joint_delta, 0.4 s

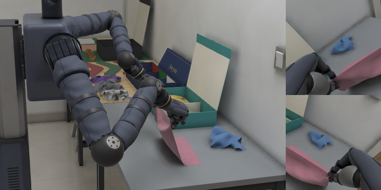R joints 19 47 -31 132 32 -72 52, 464 -157 960, 8 27 -96, 99 8 10, 0, tips 11 44 125, 19 50 125, 6 45 63, -10 43 56, -22 42 51. L joints 95 38 -118 130 30 -69 109, 464 81 960, 9 -12 -99, -99 8 -10, 0, tips 15 -39 125, 17 -53 126, 7 -45 62, -10 -43 56, -22 -42 51. Torso joints 743. Base. Camera -38 -1567 1556, 25 92 -31, 97 -25 2

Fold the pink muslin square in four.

R456510491512484505512501t505519493i501482492m500499500r500500499l501499500 L463492485512477486522500t502482494i503517493m500500500r500500500l501501501 T499 B500500500
